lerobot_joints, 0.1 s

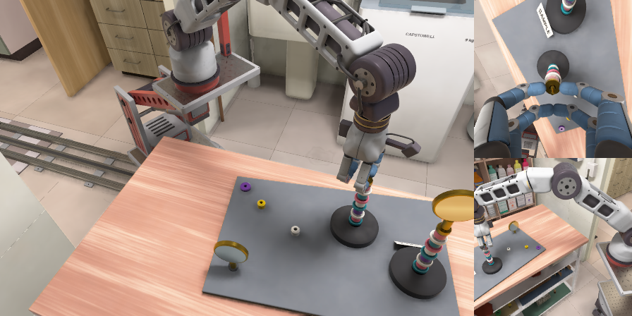R joints 6 49 58 1 72 69, 993 -73 1034, 2 1 -100, 26 -97 -1, 18, tips 19 -17 131, 18 17 130, -18 6 130, -18 -6 130. Torso joints 429. Base. Camera 1229 -546 1607, -57 41 -71, 64 76 -7
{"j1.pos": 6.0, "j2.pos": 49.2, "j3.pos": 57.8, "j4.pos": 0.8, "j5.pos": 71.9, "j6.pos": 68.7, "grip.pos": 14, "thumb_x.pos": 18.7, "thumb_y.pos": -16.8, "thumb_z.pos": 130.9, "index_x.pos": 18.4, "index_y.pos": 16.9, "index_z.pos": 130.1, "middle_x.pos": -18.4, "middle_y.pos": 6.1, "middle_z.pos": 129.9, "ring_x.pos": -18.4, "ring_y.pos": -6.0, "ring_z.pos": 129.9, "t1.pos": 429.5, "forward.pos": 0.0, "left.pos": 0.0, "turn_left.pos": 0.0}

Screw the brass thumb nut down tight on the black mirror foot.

{"j1.pos": 6.1, "j2.pos": 49.5, "j3.pos": 57.7, "j4.pos": 0.8, "j5.pos": 72.1, "j6.pos": 70.3, "grip.pos": 2, "thumb_x.pos": 18.7, "thumb_y.pos": -12.2, "thumb_z.pos": 129.4, "index_x.pos": 18.4, "index_y.pos": 10.0, "index_z.pos": 127.4, "middle_x.pos": -18.4, "middle_y.pos": 3.1, "middle_z.pos": 128.0, "ring_x.pos": -18.4, "ring_y.pos": -3.0, "ring_z.pos": 128.0, "t1.pos": 429.4, "forward.pos": -0.2, "left.pos": -0.1, "turn_left.pos": 0.0}
